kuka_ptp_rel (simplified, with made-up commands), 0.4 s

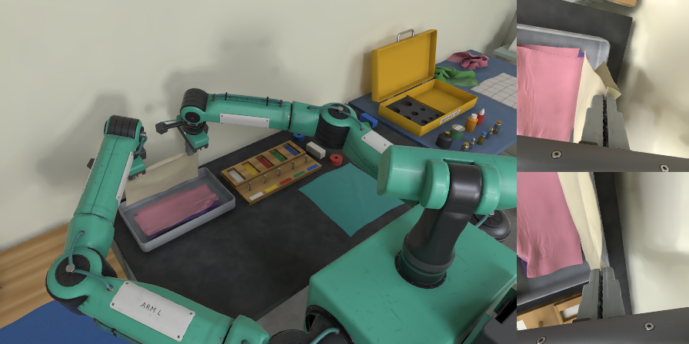R joints 100 -2 -91 49 82 -82 -39, 790 61 1029, 36 1 -93, 93 1 36, 2. L joints 94 34 -81 73 -103 85 -52, 788 252 1029, 36 0 -93, 93 1 36, 2. Torso joints 560. Base. Camera -89 434 1748, 61 -44 -65, -59 -81 0

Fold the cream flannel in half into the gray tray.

R: PTP_REL {A1 -0.11, A2 -0.75, A3 -0.09, A4 -1.68, A5 -0.51, A6 0.42, A7 -0.78}
R: GRIP(0.2)
L: PTP_REL {A1 -0.18, A2 -0.38, A3 0.07, A4 -0.91, A5 -0.36, A6 -0.87, A7 -0.30}
L: GRIP(0.2)
